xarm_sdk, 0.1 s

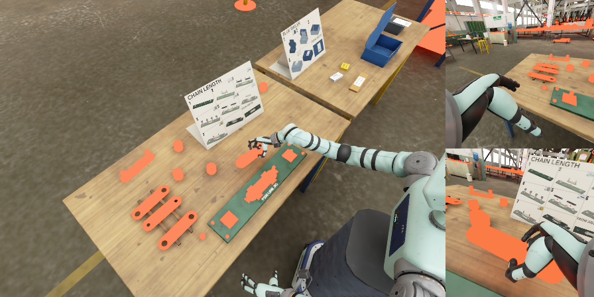R 690 -140 933, 17 54 -82, 94 -33 -2, 27, tips 13 13 92, 13 68 92, 5 37 53. L 468 354 1050, 37 -53 -76, -82 -58 0, 81, tips 13 10 103, 18 -89 104, 3 -89 105. Base. Camera 504 533 1916, 27 -52 -81, -88 -47 0
right.set_servo_cartesian([690.0, -140.0, 932.8, -178.6, -34.8, 69.8])
right.set_gripper_position(280)
right.move_thumb(13.1, 13.1, 92.1)
right.move_index(12.9, 67.7, 91.7)
right.move_middle(5.1, 36.9, 53.1)
left.set_servo_cartesian([468.0, 353.9, 1050.1, 179.9, -40.2, -54.8])
left.set_gripper_position(850)
left.move_thumb(12.7, 10.3, 103.3)
left.move_index(17.8, -89.0, 104.3)
left.move_middle(3.4, -89.5, 105.3)
base.move(0.0, 0.0, 0.0)

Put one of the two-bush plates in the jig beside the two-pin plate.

right.set_servo_cartesian([653.1, -163.7, 957.4, -178.0, -35.8, 70.5])
right.set_gripper_position(127)
right.move_thumb(14.6, 29.5, 86.6)
right.move_index(16.0, 49.6, 85.1)
right.move_middle(5.1, 36.9, 53.0)
left.set_servo_cartesian([467.6, 354.1, 1050.0, 179.9, -40.2, -54.8])
left.move_thumb(12.7, 10.2, 103.3)
